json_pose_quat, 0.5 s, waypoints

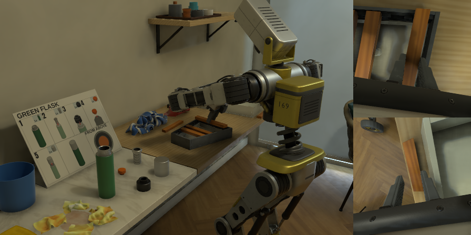R 447 -466 843, -9 25 -96, 95 33 -1, 33. L 419 -11 859, 42 6 -91, 14 -99 0, 25. Base. Camera -852 1203 1491, 74 -58 -34, -62 -79 0
{"right": {"position": [0.447, -0.466, 0.843], "rotation": [0.111, -0.575, -0.807, -0.075], "gripper": 0.033}, "left": {"position": [0.419, -0.011, 0.859], "rotation": [0.013, -0.974, -0.070, -0.214], "gripper": 0.025}, "base": [0.000, 0.000, 0.000]}

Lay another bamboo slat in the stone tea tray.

{"right": {"position": [0.448, -0.465, 0.830], "rotation": [0.109, -0.576, -0.807, -0.074]}, "left": {"position": [0.419, -0.011, 0.857], "rotation": [0.015, -0.974, -0.076, -0.214], "gripper": 0.000}}
